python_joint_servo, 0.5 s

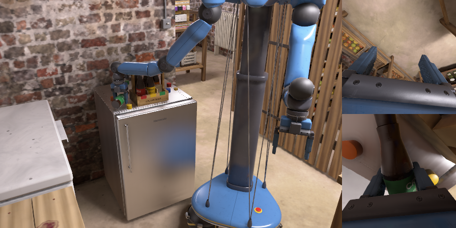R joints 90 34 54 -4 -88 -95, 68 -766 881, -7 0 -100, -10 100 0, 59. L joints 0 28 94 0 -109 0, 620 214 1050, 23 0 -97, 0 100 0, 94. Torso joints 770. Base. Camera 1569 129 1626, -84 -31 -44, -34 94 -1
right.servo_j([1.563, 0.590, 0.943, -0.071, -1.528, -1.656])
right.gripper.move(0.059)
left.servo_j([0.000, 0.483, 1.648, 0.002, -1.902, -0.002])
left.gripper.move(0.094)
torso.move(0.770)
base.move(0.000, 0.000, 0.000)

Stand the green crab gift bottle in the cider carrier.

right.servo_j([1.412, 0.519, 1.161, -0.459, -1.600, -1.745])
right.gripper.move(0.049)
left.servo_j([0.001, 0.482, 1.650, 0.003, -1.902, -0.003])
